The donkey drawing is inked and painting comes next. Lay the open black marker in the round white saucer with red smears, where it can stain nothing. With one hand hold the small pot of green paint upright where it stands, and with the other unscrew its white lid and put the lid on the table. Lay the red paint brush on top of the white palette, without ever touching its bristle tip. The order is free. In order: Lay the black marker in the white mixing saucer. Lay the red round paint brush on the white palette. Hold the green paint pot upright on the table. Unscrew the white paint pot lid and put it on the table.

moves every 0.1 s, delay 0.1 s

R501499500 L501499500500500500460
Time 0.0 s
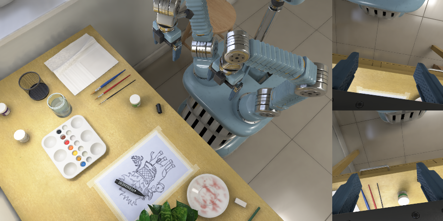C565 R503716413500600500566500425094e529697478 L552716372500600500566500425094e621695369

L498499498501498501460
L493500493503494502460
L484503485505486503467
L475505477508479504500
L467507470511473506500
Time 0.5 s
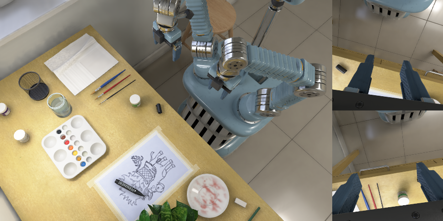C565 R503716413500600500566500425094e529697477 L547717368497600505576506435042e620695368

L462507465513469508500
R501498501 L459508463513467508500
L458509461513467508500
L458511460512468508500
L457513459512468508500
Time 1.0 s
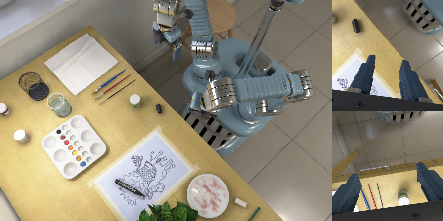C565 R503716413500600500566500425094e529697478 L526722350478595521596525488042e609697364

L456514458512468508500
L456514458512469508500
L456514457512469508500
L456515456512470508500
L457516456511471507500
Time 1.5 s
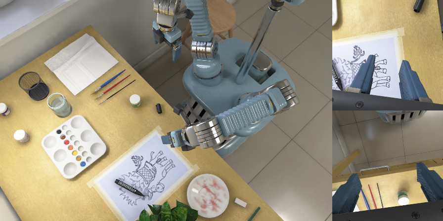C565 R503716413500600500566500425094e529697478 L503730328454586522583532545042e596702357

L457517457511472507500
L457518457510473507500
L458519457509474507500
L460519459509475507500
L463517462509477506500
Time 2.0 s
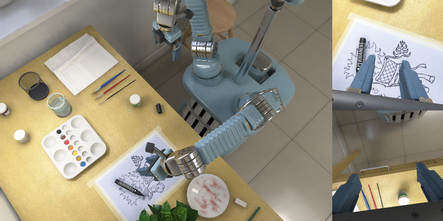C565 R503716413500600500566500425094e529697478 L482740306438577511549527583042e580713348

L471513469507482505500
L480509479504488504500
L489503489502493503500
hold
hold
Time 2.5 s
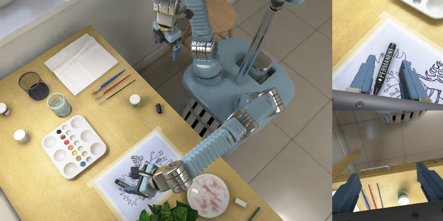C565 R503716413500600500566500425094e529697478 L470746294432573503526520594042e568727342

hold
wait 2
L501498501
L501497501
hold
hold
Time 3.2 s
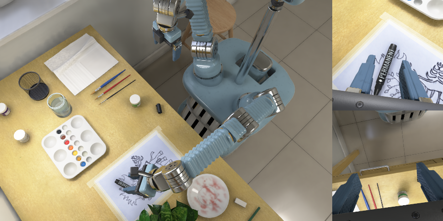C565 R503716413500600500566500425094e529697478 L470745294431573503526521594042e568726342

L501499501500500500487
L500502500
L498506499
L496512498
L495516498
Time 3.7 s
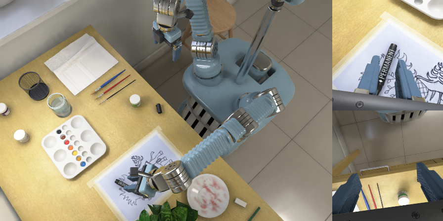C565 R503716413500600500566500425094e529697478 L470746294431573503526521594029e568727342

L496516498500499500500
L497512499
L499507500
L500503500
hold
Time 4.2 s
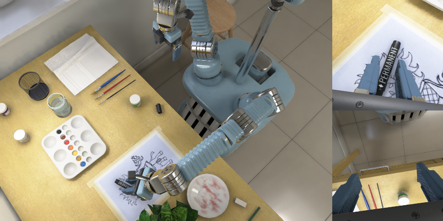C565 R503716413500600500566500425094e529697478 L467754293431573502525521595029e568727342

hold
hold
L501500500500500500481
hold
hold
hold
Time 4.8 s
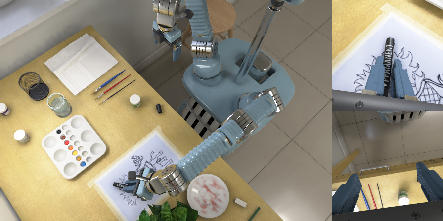C565 R503716413500600500566500425094e529697478 L467754292431573502525521595015e568727342

hold
L500499501500500500494
hold
hold
L501499501
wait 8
L503494502
L506489503
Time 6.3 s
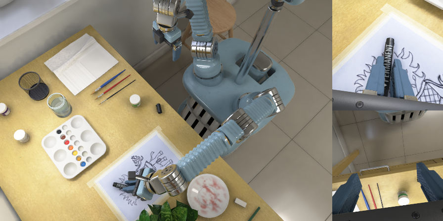C565 R503716413500600500566500425094e529697478 L467754292431573502525521595015e568727342

L515481503
L525477502502500500500
L539476499504500499500
L550479496505501498500
L558483494505501499500
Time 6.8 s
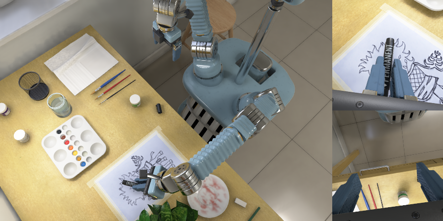C565 R503716413500600500566500425094e529697478 L479745293432573505525517595015e576720343

L561488494506501499500
L562493493506500498500
L562497493506500498500
L562502493505501498500
L562505493505501499500
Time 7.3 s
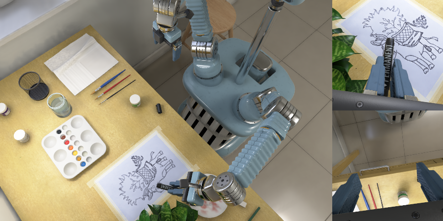C565 R503716413500600500566500425094e529697478 L510741289433573512526508596015e598708344

L557508493505501499500
L551508494504500499500
L538507496503500498500
L525504498
L512502499501501499500
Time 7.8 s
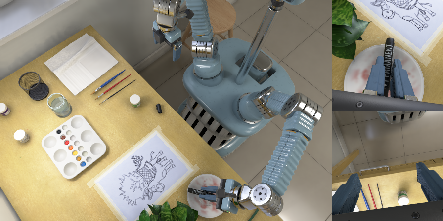C565 R504716413500600500566500425094e529697478 L536746286434573517526501596015e614705345

hold
hold
hold
L500501502
L500504502
L500507502
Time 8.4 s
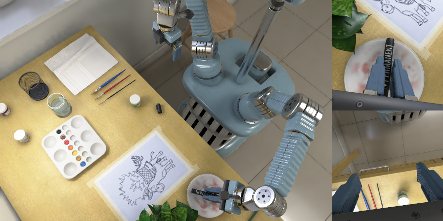C565 R504716413500600500566500425094e529697478 L537747286435573518527500596015e614705345

L499509502
L500507503
L500504502500500500517
hold
hold
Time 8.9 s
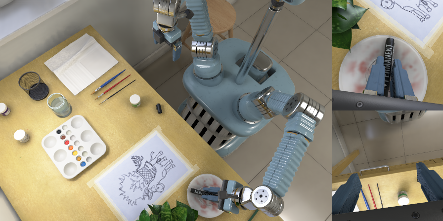C565 R504716413500600500566500425094e529697478 L537751286434573518527500596027e614705345

hold
hold
hold
R494501499499500502460 L501494500
R486505497497500504460 L500489501
R474510493494500506460 L497482507500502501500
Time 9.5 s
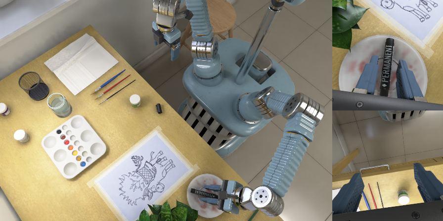C565 R502716413499600499566500425078e529697478 L537750286435573518527500596032e614705345

R463515490491500509473 L491478514501504502525
R454519488490500511500 L482479526503508504500
R449523487490500512500 L474484536505512506500
R448526487490500512500 L467488544506515507500
R449528487490500511500 L464490549506516507500
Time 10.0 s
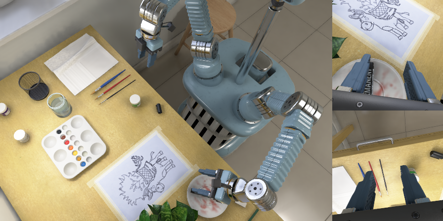C565 R478728406480597483566500425044e528697481 L526741300433567533542497591057e612704346

R451529488490500511500 L463493551506516507500
R452530488491500510500 L463496550506515507500
R456529489492500509500 L463499550506515507500
R463526490493500508500 L464500549506515507500e476504500
R473519493494501506500 L464501550505514507500e474505501
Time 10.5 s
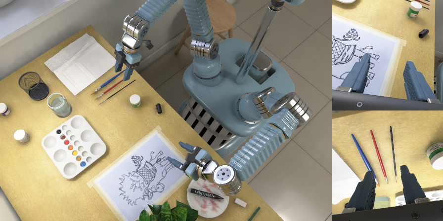C565 R454743400466589470566500425044e526698479 L507740326439554558566495575057e602706346

R483511496496501504500 L464502549505514507500
R492504498 L464505549505514507500
L465507548505513506500
L465508548505512506500
L466509547505512506500
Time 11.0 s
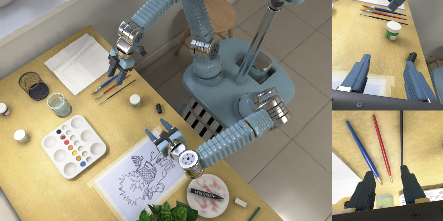C565 R450747399463587467566500425044e524698478 L490742349449544574581497559057e591709346

L468510543505511505500
L472509538504509504500
L479506529503507504500
L488503518502504503500
L495501508
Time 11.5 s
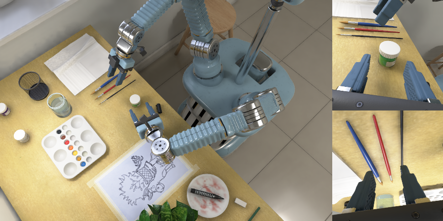C565 R450747399462587467566500425044e525698478 L476747368459535584590500544057e575717347

hold
hold
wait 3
R501498500 L501499499
R502497500
hold
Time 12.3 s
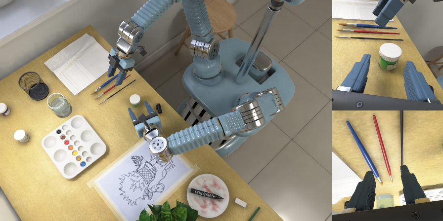C565 R450747399463587467566500425044e525698478 L475748369459534585590500544057e574718347

L502498500
hold
hold
R500500500498500503478
R499503499495500506500
R498506498492500510500
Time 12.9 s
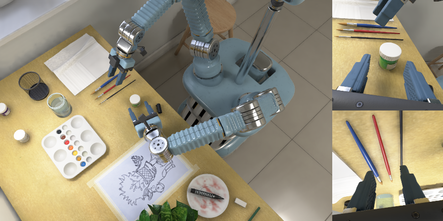C565 R450747398460585466566500425028e526698480 L475748369459534585590500544057e574718347

R496508498489500513500
R496511497488500513500
R496512497490500511500
R498510496493500507500
R499508497
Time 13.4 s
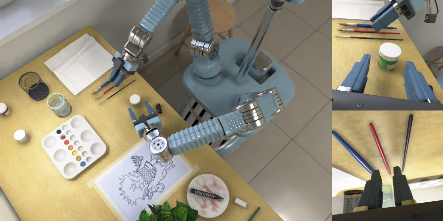C565 R447752397446570453566500425022e529698486 L475748369459534585590500543057e574718347

R500504498499500501500
R500501500
hold
hold
R501499500500500501485
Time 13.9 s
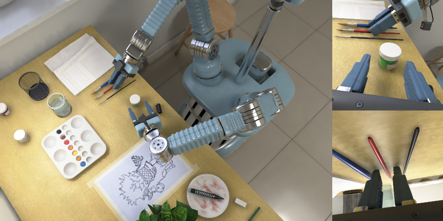C565 R447755396444567451566500425022e529698486 L475748369459534585590500544057e574718347

hold
R501498500500500500500
hold
hold
R501499500500500500497
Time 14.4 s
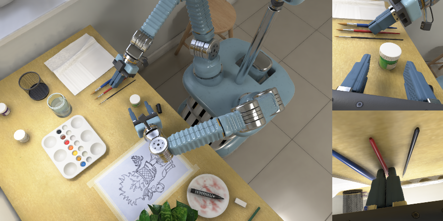C565 R447755396444567451566500425006e529698486 L475748369459534585590500544057e574718347

hold
hold
R501493500500500500507
R500488499
R496480493
R491476484
